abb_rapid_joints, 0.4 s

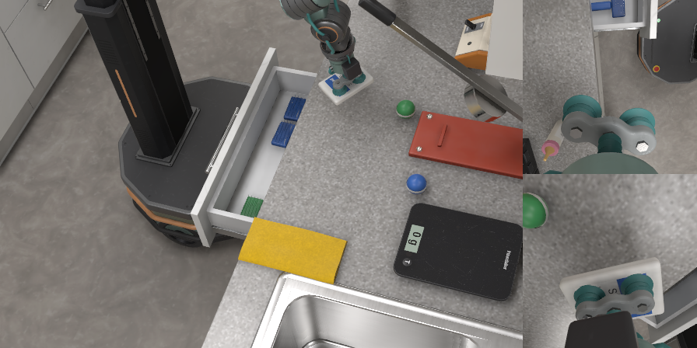R joints 124 -4 -11 89 -15 -28 45, 626 -263 82, 13 4 -99, -62 -77 -11, 0. L joints 141 -6 51 93 37 -48 88, 485 -42 254, -1 -4 -100, -95 31 -1, 40. Torso joints 752. Camera 1029 -1354 1407, -31 50 -81, 93 34 -14
T_ROB_R: MoveAbsJ [124.3,-3.5,-10.9,88.5,-15.2,-28.1,44.6], vmax, fine, tool0;
T_ROB_R: g_MoveTo 0.0;
T_ROB_L: MoveAbsJ [140.6,-6.3,50.9,93.0,37.2,-47.8,87.6], vmax, fine, tool0;
T_ROB_L: g_MoveTo 40.0;
Set_torso [752.3];

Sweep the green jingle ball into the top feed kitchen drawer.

T_ROB_R: MoveAbsJ [124.4,-4.0,-11.7,88.8,-16.5,-24.7,40.2], vmax, fine, tool0;
